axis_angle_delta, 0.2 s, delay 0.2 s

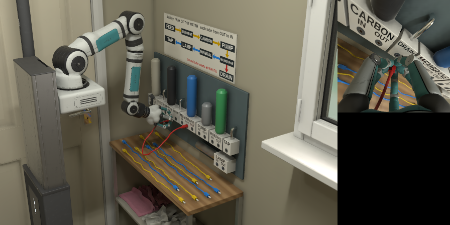R 586 66 1002, 88 -1 -47, -15 -95 -27, 9, tips 0 -13 142, 12 -4 143, 7 9 142, -7 12 142, -14 -7 143. Base. Camera -578 -1834 1956, 48 79 -38, 85 -52 -1

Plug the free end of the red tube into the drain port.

position: -1.0 0.0 0.0; gripper: 0.0; thumb: 0.0 1.5 -1.0; index: -2.7 1.0 -2.4; middle: -1.5 -2.0 -2.0; ring: 1.4 -2.3 -2.0; little: 2.7 1.3 -2.3
base: 0.0 0.0 0.0
